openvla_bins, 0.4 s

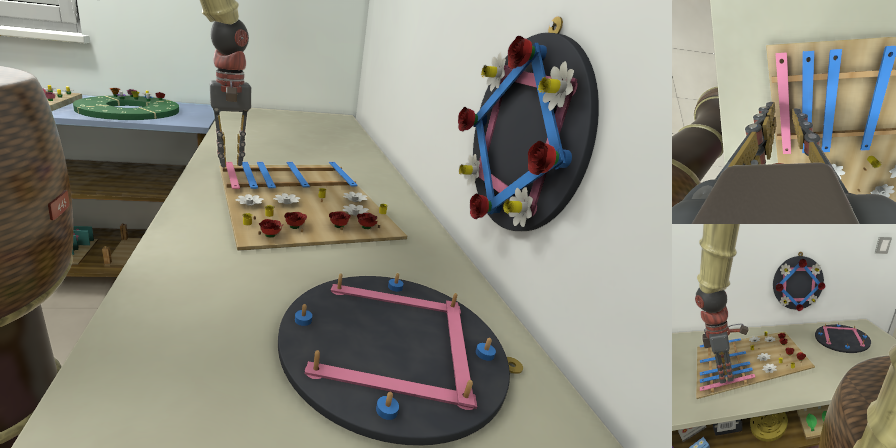R -262 -168 1041, -9 90 42, 95 -4 30, 27. Base. Camera 1161, 10 -90 -42

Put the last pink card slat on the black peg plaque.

128 128 127 128 128 128 53 128 128 128
